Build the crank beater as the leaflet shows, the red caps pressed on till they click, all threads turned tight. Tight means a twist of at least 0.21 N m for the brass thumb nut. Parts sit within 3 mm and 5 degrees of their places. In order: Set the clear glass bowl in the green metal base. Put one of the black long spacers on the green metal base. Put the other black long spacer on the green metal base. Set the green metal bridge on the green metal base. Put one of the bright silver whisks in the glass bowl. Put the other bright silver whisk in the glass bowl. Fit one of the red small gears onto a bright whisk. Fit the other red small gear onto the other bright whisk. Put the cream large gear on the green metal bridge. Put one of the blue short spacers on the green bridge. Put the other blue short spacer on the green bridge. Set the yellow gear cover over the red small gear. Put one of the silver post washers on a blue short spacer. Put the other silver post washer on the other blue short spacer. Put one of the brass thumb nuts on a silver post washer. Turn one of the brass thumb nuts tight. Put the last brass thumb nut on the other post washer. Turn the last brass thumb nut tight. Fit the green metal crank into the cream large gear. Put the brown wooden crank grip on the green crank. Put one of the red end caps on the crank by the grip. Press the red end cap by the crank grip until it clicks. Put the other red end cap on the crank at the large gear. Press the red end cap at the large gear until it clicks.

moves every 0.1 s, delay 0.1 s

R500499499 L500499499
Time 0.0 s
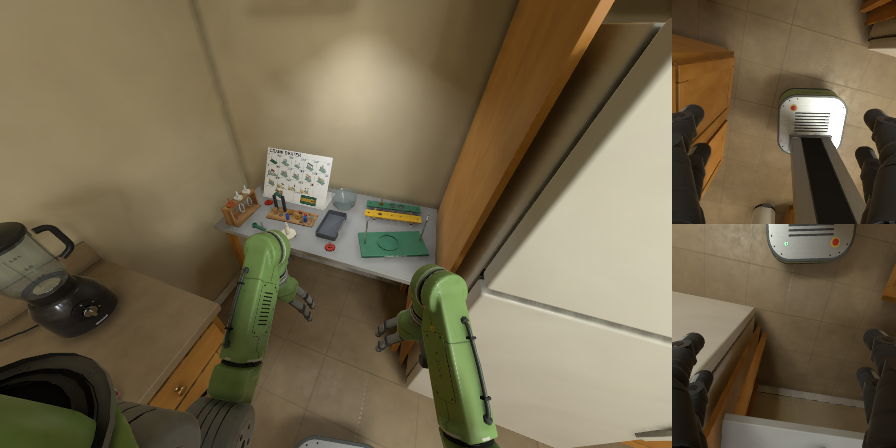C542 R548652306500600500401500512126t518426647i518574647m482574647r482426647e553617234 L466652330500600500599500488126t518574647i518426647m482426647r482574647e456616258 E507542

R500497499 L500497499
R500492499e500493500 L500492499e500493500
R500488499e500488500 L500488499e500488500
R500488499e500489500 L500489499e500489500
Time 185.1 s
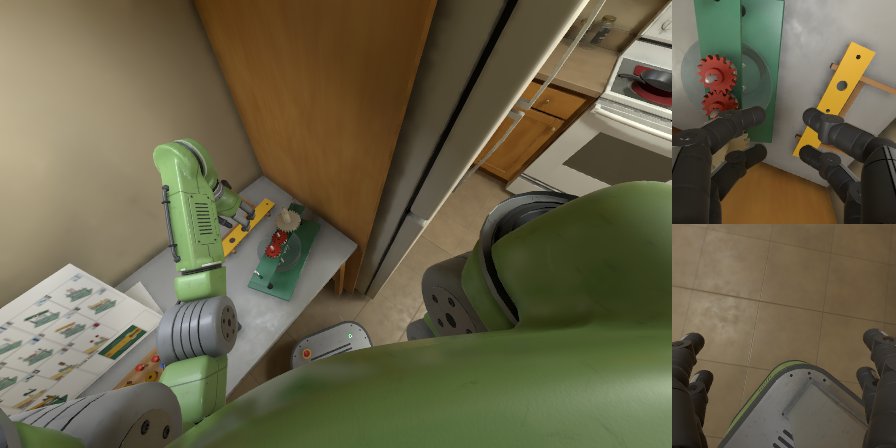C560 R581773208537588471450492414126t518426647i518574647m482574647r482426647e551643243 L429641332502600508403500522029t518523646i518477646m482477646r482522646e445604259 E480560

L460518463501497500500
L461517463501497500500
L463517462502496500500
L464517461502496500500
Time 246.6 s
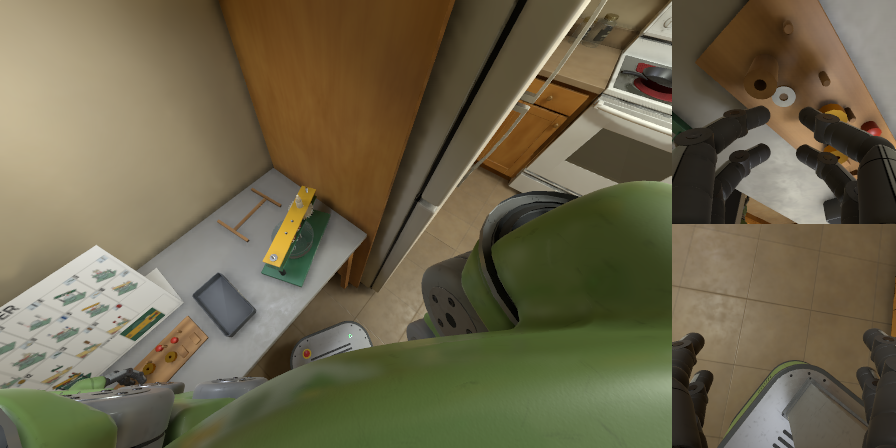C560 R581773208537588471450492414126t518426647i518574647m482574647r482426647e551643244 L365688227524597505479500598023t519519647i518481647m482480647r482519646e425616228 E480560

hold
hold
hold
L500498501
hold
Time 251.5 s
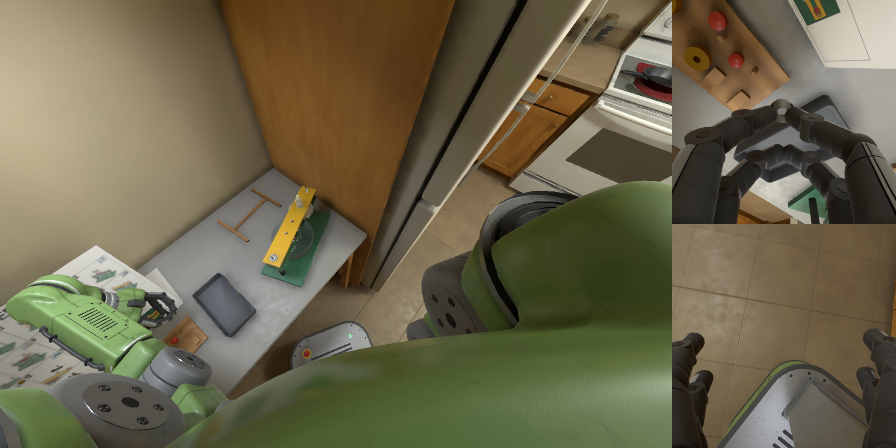C560 R581773208537588471450492414126t518426647i518574647m482574647r482426647e551643243 L381671278523597505479500598006t518508647i518486647m482495646r482506646e433613238 E480560

L525486549
L526486549
L528487548
L530486546501500499500
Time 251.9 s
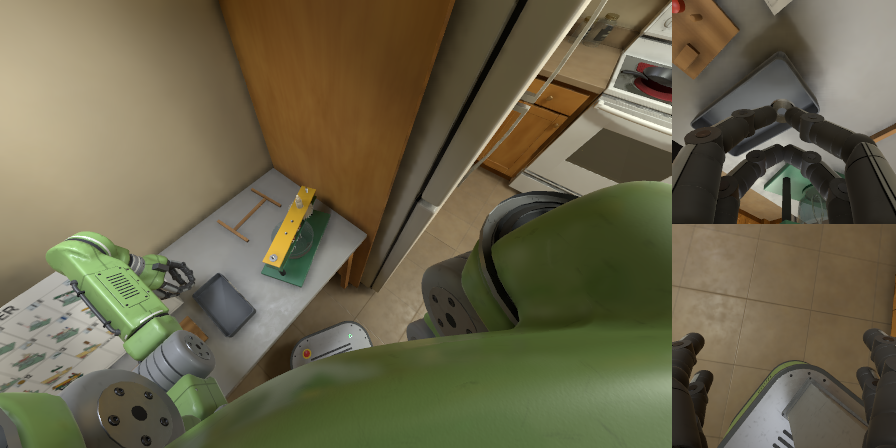C560 R581773208537588471450492414126t518426647i518574647m482574647r482426647e551643243 L391665298523597504479501598006t518508647i518486647m482495646r482506646e434613244 E480560

L531486546
L532486545
L533486544
L535486543
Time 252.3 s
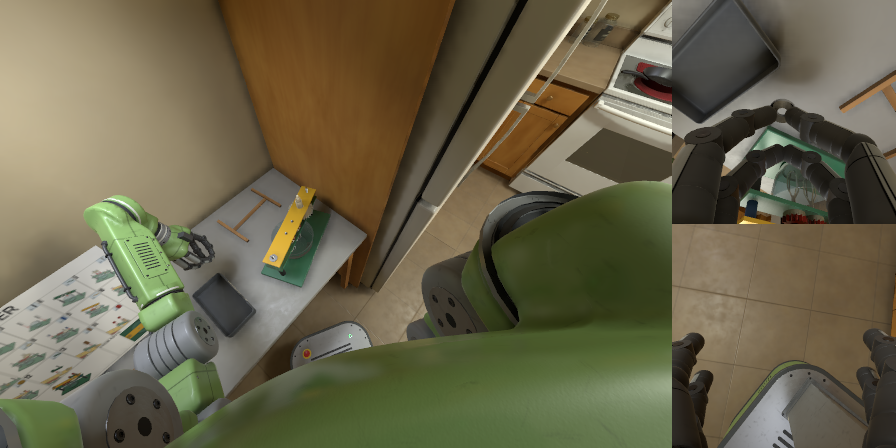C560 R581773208537588471450492414126t518426647i518574647m482574647r482426647e551643243 L404660317523597504479501598006t518508647i518486647m482495646r482506646e434612252 E480560

L536486542
L537486541
L538486540
L539486538
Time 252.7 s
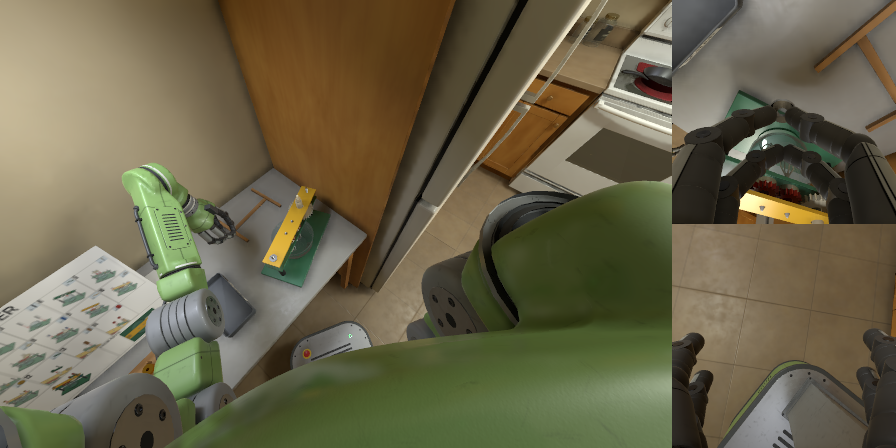C560 R581773208537588471450492414126t518426647i518574647m482574647r482426647e551643243 L419654334523597504479501598006t518508647i518486647m482495646r482506646e435611262 E480560

L540486537
L542486536e511488527
L543486534
L544485533
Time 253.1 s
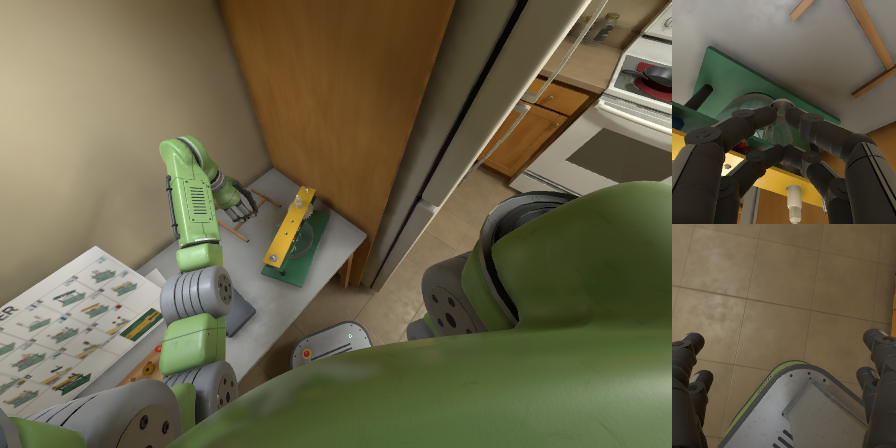C560 R581773208537588471450492414126t518426647i518574647m482574647r482426647e551643243 L435649350524597504479501598006t518508647i518486647m482495646r482506646e439607273 E480560

L544485532
L545486531500501500500
L546486529
L547487528
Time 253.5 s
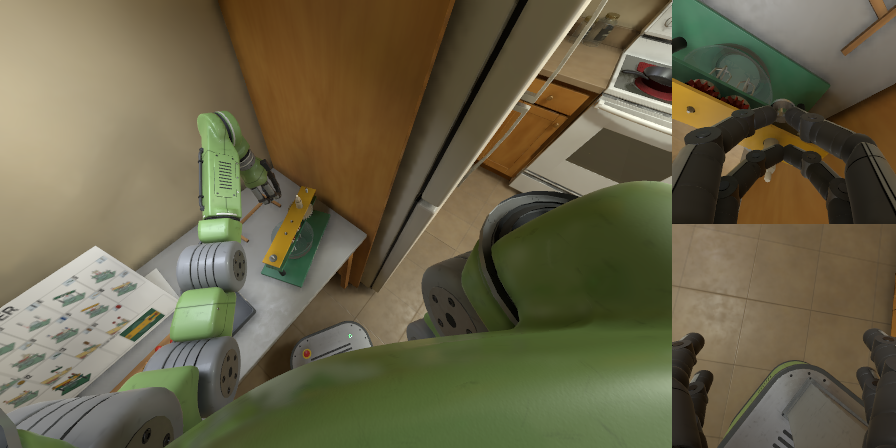C560 R581773208537588471450492414126t518426647i518574647m482574647r482426647e551643243 L454643363523597503480501598006t518508647i518486647m482495646r482506646e445602285 E480560

L548488526
L548493524
L547499521
L538509516
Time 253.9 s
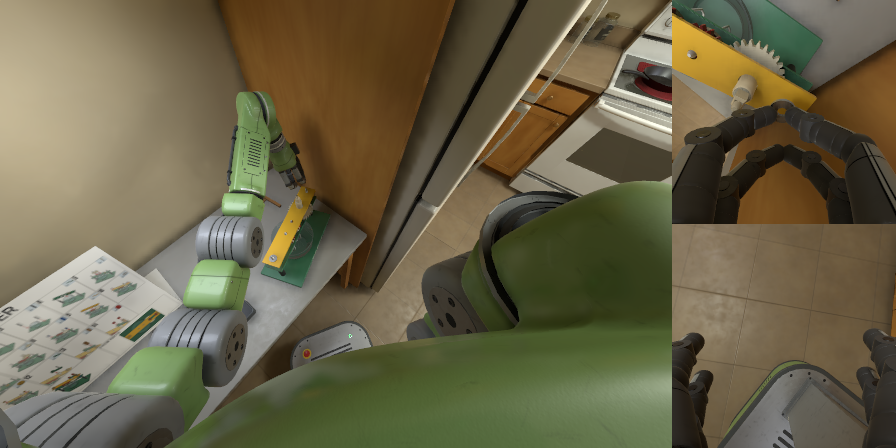C560 R580773208537588471450492414126t518426647i518574647m482574647r482426647e551643243 L474640374523597503480502598006t518508647i518486647m482495646r482506646e454595295 E480560

L525519511
L513520505
L503511501
hold
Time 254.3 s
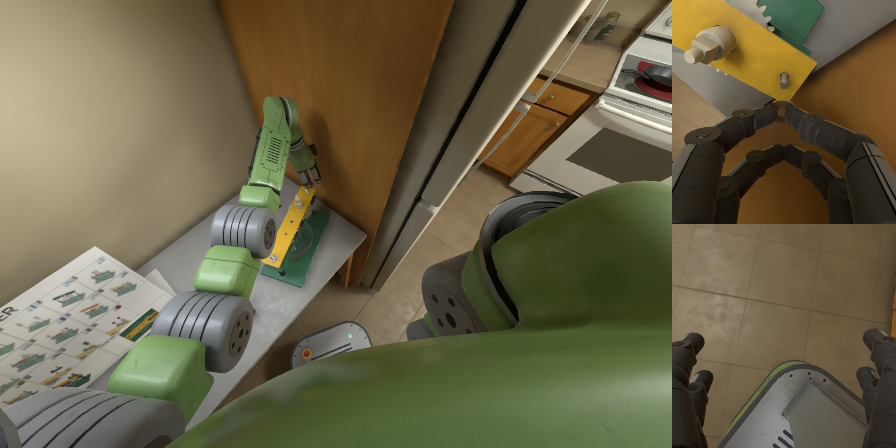C560 R580773208537588470450492414126t518426647i518574647m482574647r482426647e551643242 L483646378523597503480501598006t518508647i518486647m482495646r482506646e459593300 E480560

Lt500491496i500514494m500511495r500489495
Lt500494498i500510496m500507497r500494497
hold
hold
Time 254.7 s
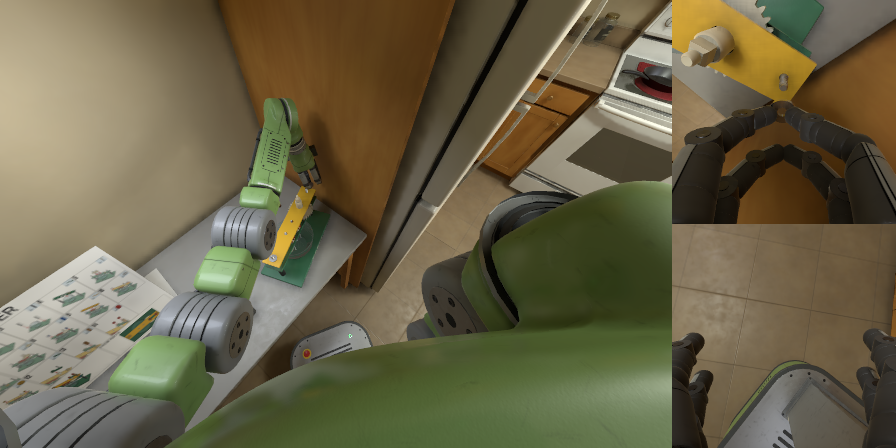C560 R581773208537588471450492414126t518426647i518574647m482574647r482426647e551643243 L483646378524597504480501598006t518508647i518486647m482494646r482506646e460594300 E480560

L498500498
L498500497
hold
hold
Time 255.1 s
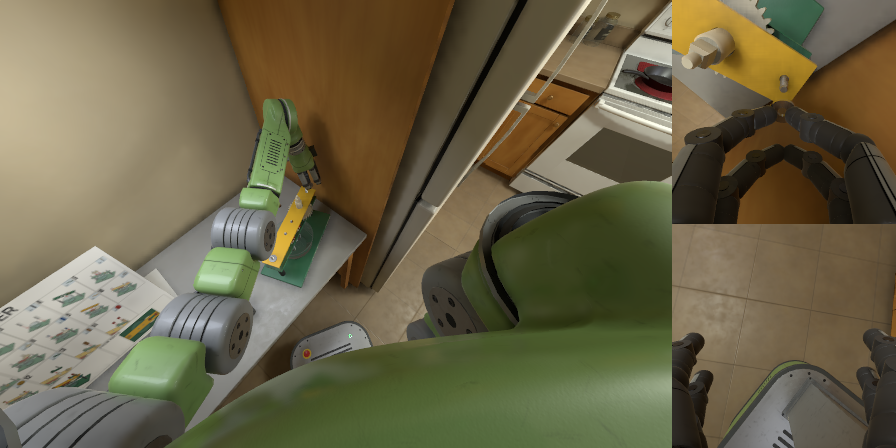C560 R580773208537588471450492414126t518426647i518574647m482574647r482426647e551643242 L483647378524597504480501598006t518508647i518486647m482494646r482506646e459594299 E480560

hold
L493503498501500499500
L487505497
L489505497
L495501498
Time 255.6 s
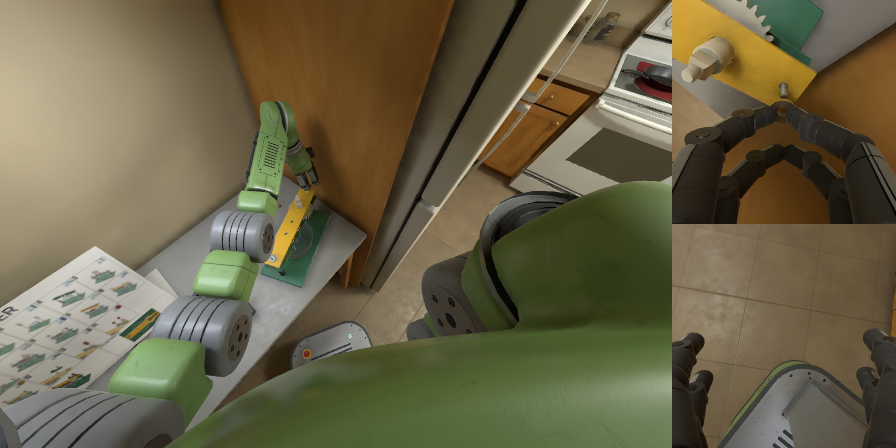C560 R580773208537588471450492414126t518426647i518574647m482574647r482426647e551643243 L480648377524597505480500598006t518508647i518486647m482494646r482506646e458596298 E480560

L499502498
L500504498
L500506499
L500506499
